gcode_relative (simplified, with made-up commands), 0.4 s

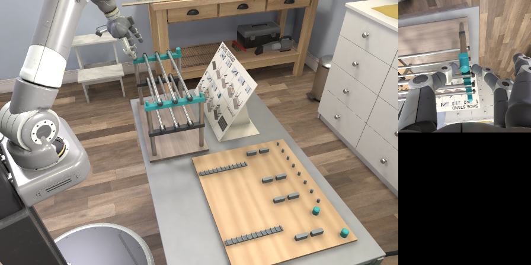R 562 405 293, 30 -10 -95, 50 86 7, 27, tips 0 -25 176, 30 103 173, 0 24 178, -30 102 172. Base. Camera 49 -799 900, 45 62 -64, 81 -59 -1

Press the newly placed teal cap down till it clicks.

G91 G1 X0.3 Y0.3 Z19.6 A0.0 B0.0 C0.0 S11.7
M100 (thumb) 0.0 8.8 0.0
M100 (index) 0.0 12.3 -10.6
M100 (middle) 0.0 -10.7 0.1
M100 (ring) 0.0 13.6 -9.6
